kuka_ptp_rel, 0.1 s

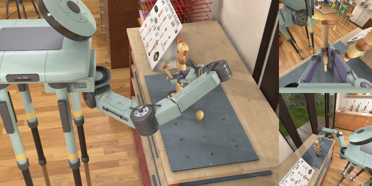R joints 60 106 -75 89 -16 113 -100, 578 6 224, -64 52 -57, 52 83 17, 16. Torso joints 619. Base. Camera 353 -1294 1293, 4 75 -66, 100 -4 1

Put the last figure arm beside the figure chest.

PTP_REL {A1 -0.35, A2 -0.31, A3 -0.92, A4 -1.29, A5 3.24, A6 -0.11, A7 2.12}
GRIP(7.9)
SET_torso({t1 -0.9})
